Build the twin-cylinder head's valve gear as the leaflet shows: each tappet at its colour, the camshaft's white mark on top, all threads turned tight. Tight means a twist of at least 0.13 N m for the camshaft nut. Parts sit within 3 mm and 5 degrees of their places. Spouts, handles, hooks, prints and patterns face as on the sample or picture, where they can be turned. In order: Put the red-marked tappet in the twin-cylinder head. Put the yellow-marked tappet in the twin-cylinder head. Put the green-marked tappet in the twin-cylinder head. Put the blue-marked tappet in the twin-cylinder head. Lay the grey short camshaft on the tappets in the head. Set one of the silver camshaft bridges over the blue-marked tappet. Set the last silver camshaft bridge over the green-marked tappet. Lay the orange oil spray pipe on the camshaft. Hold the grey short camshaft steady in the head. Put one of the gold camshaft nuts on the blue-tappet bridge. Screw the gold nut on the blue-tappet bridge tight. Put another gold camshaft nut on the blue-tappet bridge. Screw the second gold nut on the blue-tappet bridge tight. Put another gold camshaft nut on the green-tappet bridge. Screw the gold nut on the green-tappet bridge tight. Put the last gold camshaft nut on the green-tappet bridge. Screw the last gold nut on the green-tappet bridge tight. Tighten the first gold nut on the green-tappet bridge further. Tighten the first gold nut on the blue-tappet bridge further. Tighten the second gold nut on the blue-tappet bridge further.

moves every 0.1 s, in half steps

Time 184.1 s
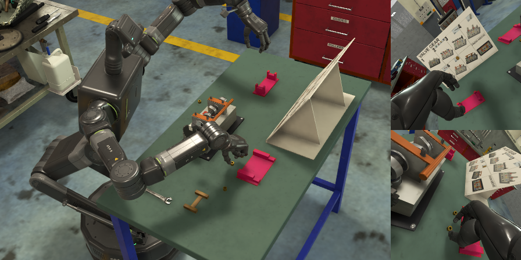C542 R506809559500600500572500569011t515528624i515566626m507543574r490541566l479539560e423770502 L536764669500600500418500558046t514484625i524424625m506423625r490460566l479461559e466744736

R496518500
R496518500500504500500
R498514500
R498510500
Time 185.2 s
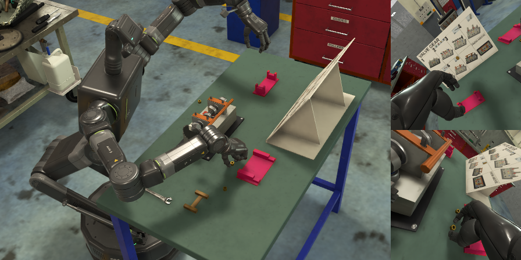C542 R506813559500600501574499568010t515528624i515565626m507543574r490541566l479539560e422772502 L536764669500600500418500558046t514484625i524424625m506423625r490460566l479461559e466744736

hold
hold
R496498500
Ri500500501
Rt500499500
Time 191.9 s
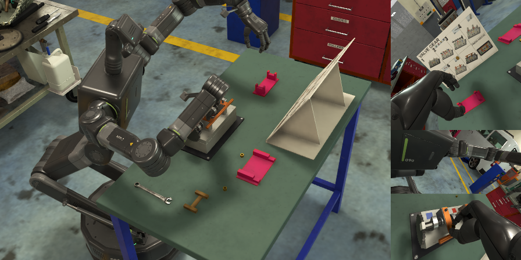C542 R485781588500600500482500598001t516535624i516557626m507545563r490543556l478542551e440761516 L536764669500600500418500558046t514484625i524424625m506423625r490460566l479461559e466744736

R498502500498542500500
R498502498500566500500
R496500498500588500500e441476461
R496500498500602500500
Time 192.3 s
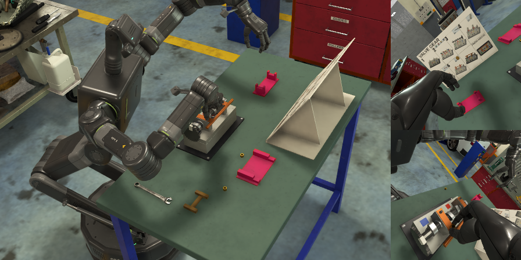C542 R486781587499600500526501597001t515535624i516557626m507545563r490543556l478542551e433758510 L536764669500600500418500558046t514484625i524424625m506423625r490460566l479461559e466744736

R496502498500608498500
R496502500500606498500
R496500500500606498500e479444508
R496502500500604500500
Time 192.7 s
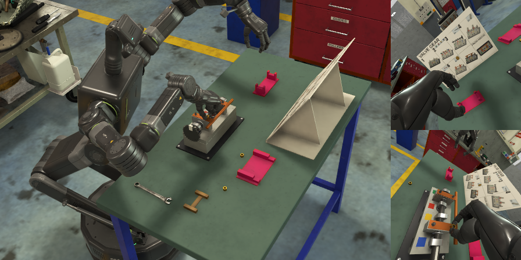C542 R485781587500600500586500551001t515535624i516557626m507545563r490543556l478542551e425748508 L536764669500600500418500558046t514484625i524424625m506423625r490460566l479461559e466744736

R496502500500606500500e514430543
R496500500498610500500
R496500502498612500500
R498500502498610500500e545434588
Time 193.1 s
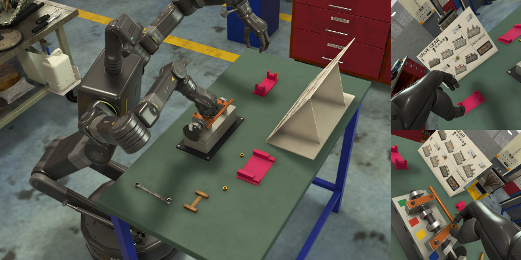C542 R485781587500600501597501475001t515536624i516557626m507545563r490543556l478542551e430734520 L536764669500600500418500558046t514484625i524424625m506423625r490460566l479461559e466744736

R498500500498610500500
R496500502498612500500t505514495i502485494e535438605
R496500502498612500500e527442607
R498500500498612500500e517446606
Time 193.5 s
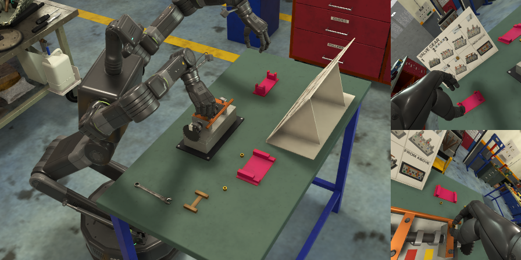C542 R485781587500600501550500413001t516536624i516558626m507545563r490543556l478542551e436721540 L536764669500600500418500558046t514484625i524424625m506423625r490460566l479461559e466744736

R498500500500612500500e520468594
R498500500500610500500
R498500500500610502500e522494572
R500500500500610502500
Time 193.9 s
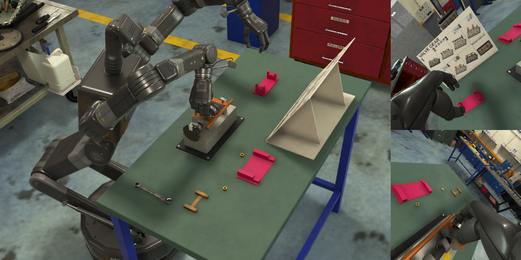C542 R485781587500600500472500404001t516535624i516557626m507545563r490543556l478542551e440717557 L536764669500600500418500558046t514484625i524424625m506423625r490460566l479461559e466744736

R498498502498598500500e511496553
R498500500500582500500e494480572
R500498500500550498500t502514495e484476563
R500498500500522498500
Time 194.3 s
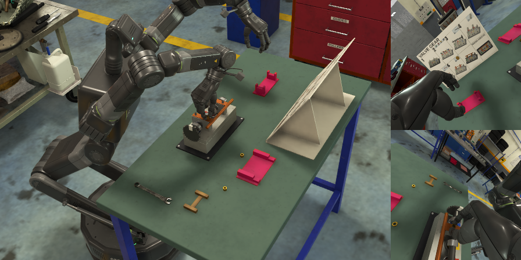C542 R485781588500600499424500435001t517536624i516557626m507545563r490543556l478542551e439714569 L536764669500600500418500558046t514484625i524424625m506423625r490460566l479461559e466744736

hold
hold
R498498500502484500500t501512496i502487495
R498498500500466500500t501505499i501494499e501502484
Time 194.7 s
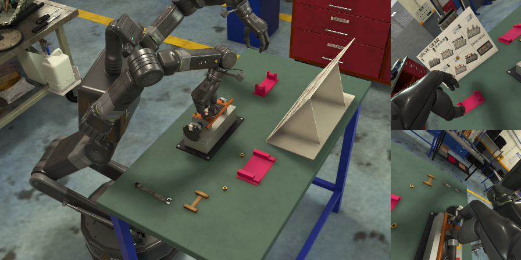C542 R485781588500600500425500433001t516536624i516558626m507545563r490543556l478542551e439713569 L536764669500600500418500558046t514484625i524424625m506423625r490460566l479461559e466744736

R498498498500436500500t500499500i500501500
R498498498502410500500t500499500
R496498498502392500500t500498500i500501499e476490452
R496498500500386500500t500498500i500501500e476498432
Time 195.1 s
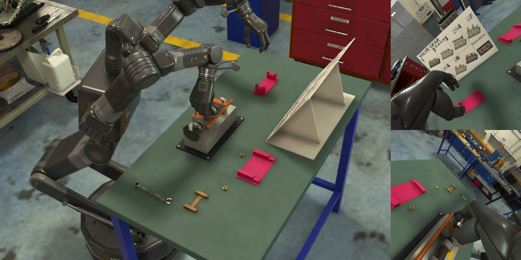C542 R485781588500600500477500403004t517534624i515560626m507545563r490543556l478542551e436712561 L536764669500600500418500558046t514484625i524424625m506423625r490460566l479461559e466744736

R498498498500384500500t499496500i499504500m500500501e484514412
R498498498500384500500t499495500i500505499m500501503r500499502l500499501
R498498498500384498500t499498500i500503499m500498506r500498506l500499504
R498498500500384498500m500496506r500499504l501498507
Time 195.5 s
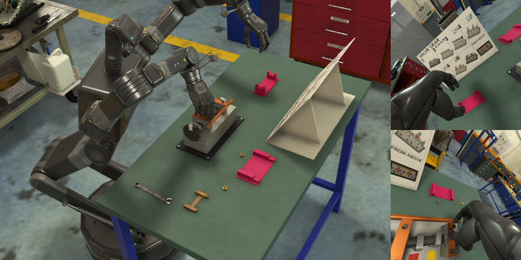C542 R485781588500600500558500418011t516529624i515564625m507545566r490542558l478541552e430715542 L536764669500600500418500558046t514484625i524424625m506423625r490460566l479461559e466744736

R498498498502384500500t499500500m499498506r500499506
R498498498502384500500t499500500i500499500m499500505r500499505l500499502e461564392
R498500498500386500500r500499505l500500502
R498498498500388500500r500500502
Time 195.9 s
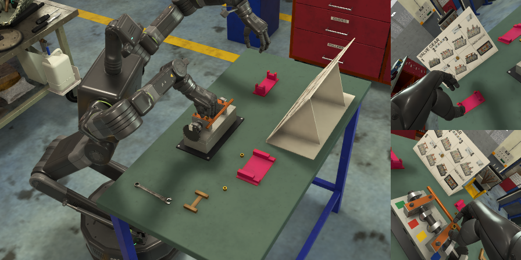C542 R485781588500600500600500490009t515530624i515564625m506543573r490540565l478540557e423728520 L536764669500600500418500558046t514484625i524424625m506423625r490460566l479461559e466744736

R500498498500392500500m500500501r500500501e482578434
R500498498502396500500e501588448
R500500500502398500500l501499501e530612460
R500500500500396500500e558628483
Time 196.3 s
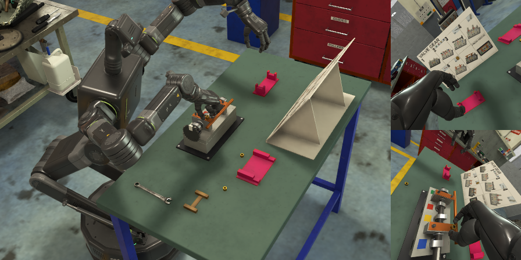C542 R485781588500600500579500562009t515530624i516564625m506543574r490540566l478540559e423747508 L536764669500600500418500558046t514484625i524424625m506423625r490460566l479461559e466744736

R500502498500390502500e572616508
R498500498500386502500
R498498502502390500500
R496496504502404500500
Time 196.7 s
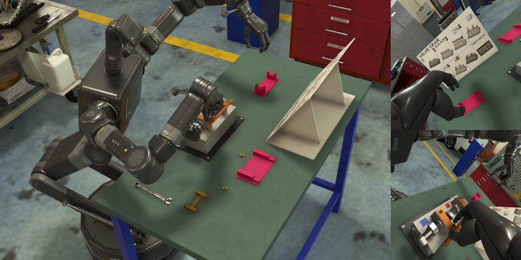C542 R486781587499600500511500599009t515530624i516564625m506543574r490540566l479539559e437764513 L536764669500600500418500558046t514484625i524424625m506423625r490460566l479461559e466744736

R496498502500430500500
R498498500500466498500
hold
R496498498500500500500
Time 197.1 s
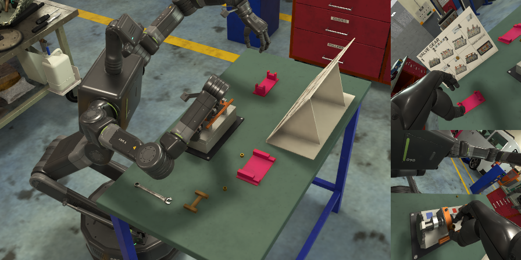C542 R485781588500600501479499598009t515530624i516564625m506543574r490540566l479539559e443766518 L536764669500600500418500558046t514484625i524424625m506423625r490460566l479461559e466744736

hold
Rt500505500i500496500
R500500498498502500500
R498500498498506500500i500495500
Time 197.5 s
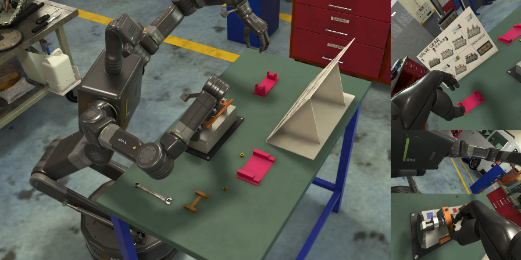C542 R485781587500600500480500598004t515533624i516561625m506543574r490540566l479539559e443766518 L536764669500600500418500558046t514484625i524424625m506423625r490460566l479461559e466744736

R498500500500508500500t500502499i500497499
R496498500500514500500t501507498i501493498m500500499r500500499l500500499
R498498498500524500500t501512496i502489496m500500497r500500497l500500497e485492487
R498498498500540500500t501514496i502489496
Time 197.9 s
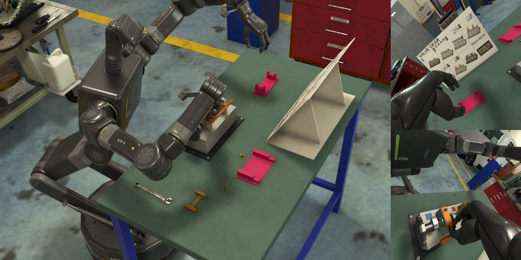C542 R486781587499600500491500600001t515535624i516558625m506543573r490540565l479539558e441765516 L536764669500600500418500558046t514484625i524424625m506423625r490460566l479461559e466744736

R496498500500562498500i502488496m500500497r500500497l501500497
R496498498500582498500t502513496m500500497r500500497l501501498
R496498498500596498500m500500497l501501498e448468469
R498498500500604500500m500500497r500500497l500500498
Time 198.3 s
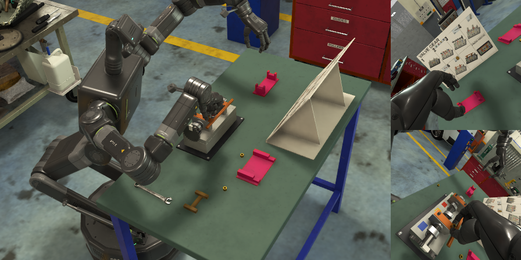C542 R485781587500600499545501589000t514536624i516558625m506543569r490540561l479540555e432761509 L536764669500600500418500558046t514484625i524424625m506423625r490460566l479461559e466744736

R498498500500606500500
R496498500500608500500m500500497r500501497l500500498
R496498500500608498500e504442522
R498498500500608498500t503512496m500500497l500501498
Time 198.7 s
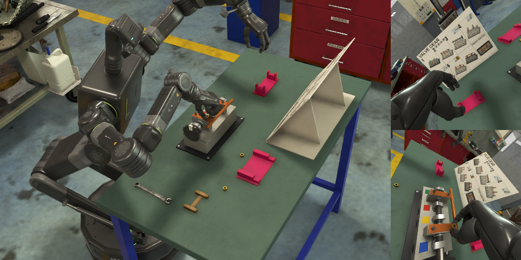C542 R485782587499600500595500532000t514536624i516558625m506544566r491541558l479540553e428751510 L536764669500600500418500558046t514484625i524424625m506423625r490460566l479461559e466744736

R498498500500612500500i502489496m500501498r499501499e537430559
R498498502500616500500
R498498502498618500500e546420594
R498498502498620502500i501489496m500501499r500501499l500501499e522392612
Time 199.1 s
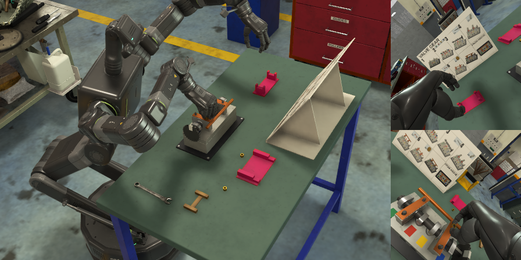C542 R485782587500600501588501452000t514536624i517558625m506544564r490541557l479541552e436736524 L536764669500600500418500558046t514484625i524424625m506423625r490460566l479461559e466744736

R498498502498622502500e507388625
R498498500498620500500e505412625
R498498500498620502500e508438619
R498496500498620502500
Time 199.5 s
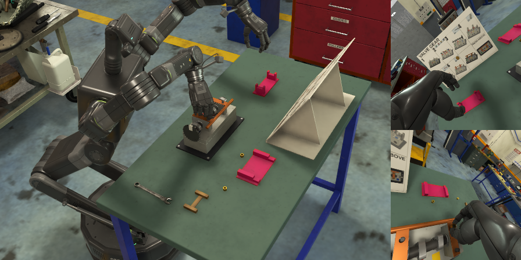C542 R485782587500600501520500402001t515536624i516558625m506545563r490542556l478542551e437717548 L536764669500600500418500558046t514484625i524424625m506423625r490460566l479461559e466744736

R498498500500620500500e530500573
R498498500500618500500
R498498500500604502500e518502552
R498498500500586502500e493476576
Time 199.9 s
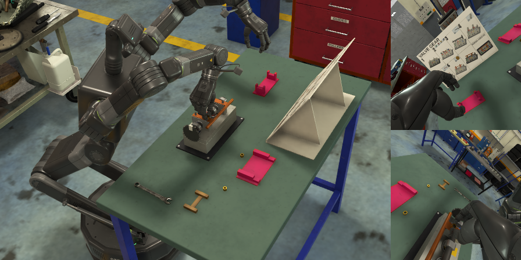C542 R485782587500600500442500419001t514536624i516558625m506545563r490542556l478542551e442717561 L536764669500600500418500558046t514484625i524424625m506423625r490460566l479461559e466744736

R498496500500556500500e484472569
R498496500502524500500
hold
hold
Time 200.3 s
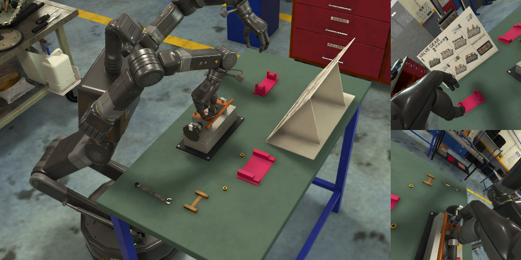C542 R485782588500600500423500437001t515536624i516558625m506545563r490542556l478542551e439714569 L536764669500600500418500558046t514484625i524424625m506423625r490460566l479461559e466743736

hold
R498496500500484500500t504511497i502490497r500501500
R498496500500466500500t502504499i501496499e499502486
R498496498500436500500t500499500i500500499r500499500
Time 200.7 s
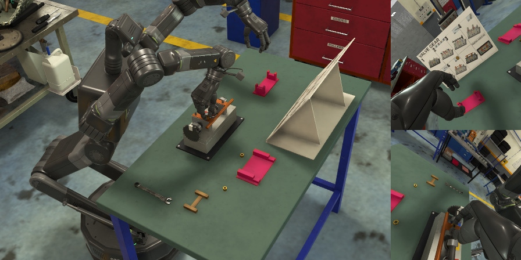C542 R485781588500600500431500428001t516536624i516559625m506545563r490543556l478542551e439714568 L536764669500600500418500558046t514484625i524424625m506423625r490460566l479461559e466743736

R498498496500410500500t499498500i500501500r500499500
R496498498500394500500t499498500i500501500e476490452
R496498500502386500500t499498500i500502500
R496498500502382500500i499502500e482514410
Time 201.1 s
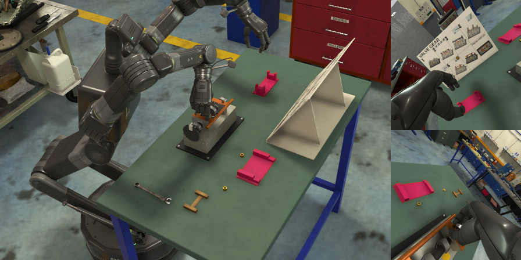C542 R485782587500600500497500400005t515533624i516561625m506545563r490542556l478542551e434712558 L536764669500600500418500558046t514484625i524424625m506423625r490460566l479461559e466744736

R498496498500382500500
R498498498500384498500t500498500m500498503r500500503l500499503
R498498498500384498500i500501500m500499503r500499504
R498498498500386500500i500502500m500499507r500499508l501498506
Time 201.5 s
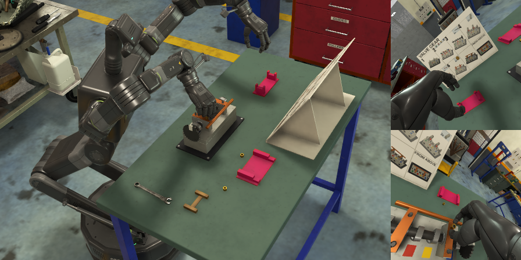C542 R485781587500600500574500433007t515531624i515562625m506544565r490541559l478541553e428717536 L536764669500600500418500558046t514484625i524424625m506423625r490460566l479461559e466744736

R498498498500386500500t500499500m500500504l500499503e461562394
R498500498500386500500
R498500498502388500500m500500502r500500502l500500502
R498500498502390500500e478578432
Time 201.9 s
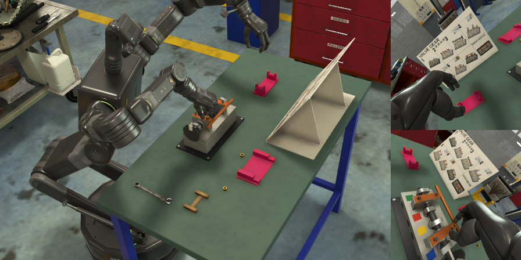C542 R485781587500600500600500510009t515530624i515564625m507544569r490541565l478540556e422732515 L536764669500600500418500558046t514484625i524424625m506423625r490460566l479461559e466744736

R500498500502394500500m500500502e501588448
R500498500500398500500m500500502r500500501l500500502e535612465
R500500500500396502500m500500502e562628485
R500500498500392502500m500500502l501500501e570612508
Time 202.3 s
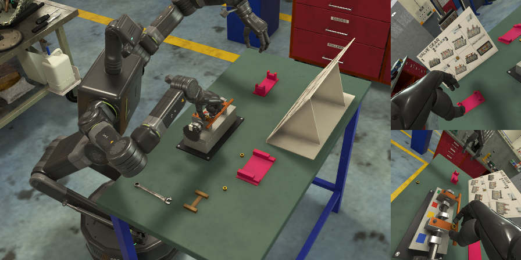C542 R485781587500600499566501576009t515530624i515564625m507543572r490540566l478539559e427754508 L536764669500600500418500558046t514484625i524424625m506423625r490460566l479461559e466744736

R498500500502386500500m500500502
R496498502502390500500
R496498502500404500500
R498498502500432500500
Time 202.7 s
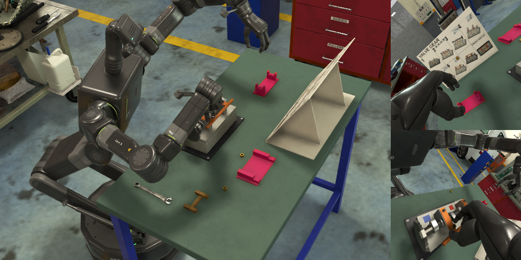C542 R485781587499600500495500600009t515530624i515564625m507543574r490541566l479539559e440765515 L536764669500600500418500558046t514484625i524424625m506423625r490460566l479461559e466744736

R500498500500466500500
hold
R496498498
hold
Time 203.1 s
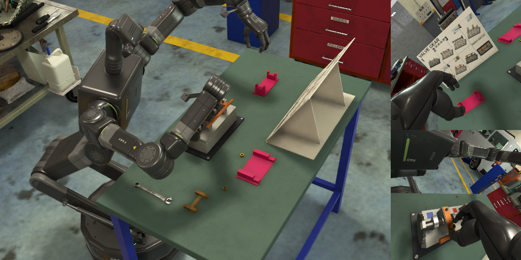C542 R485781587499600500479500598009t515530624i515564625m507543574r490541566l479539559e443766518 L536764669500600500418500558046t514484625i524424625m506423625r490460566l479461559e466744736

Rt500504500i500496500
R498500500500502500500
R498500500500506500500t500504500i500496500
R498498498500508498500
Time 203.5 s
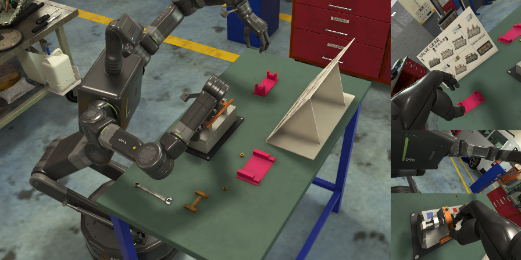C542 R485782587499600500481500598003t515533624i515561625m507543574r490541566l479539559e443766517 L536764669500600500418500558046t514484625i524424625m506423625r490460566l479461559e466744736

R498498498500514498500t501506498i501494498m500500499r500500498l500500499
R496498500500524500500t502511496i502489496m500500497r500500497l500500497e481490484
R496498500500540500500t501513496i502488496
R496496498500562500500t502512496m500500497r500500497l501500497
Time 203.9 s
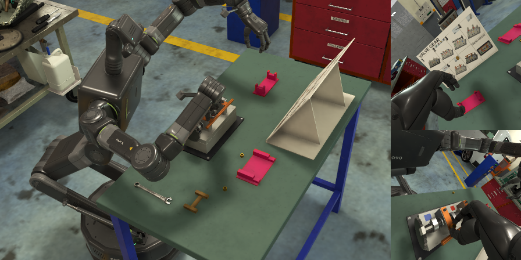C542 R485782587499600500499500600000t515535624i516558625m507543571r490540564l479540557e439764514 L536764669500600500418500558046t514484625i524424625m506423625r490460566l479461559e466744736

R496498498500582500500t502512496m500500497r500500497
R498498500500596498500i502489496m500500497l500501498
R498498500500604498500m500500497r500500497l500500498e454458478
R496496500500608498500
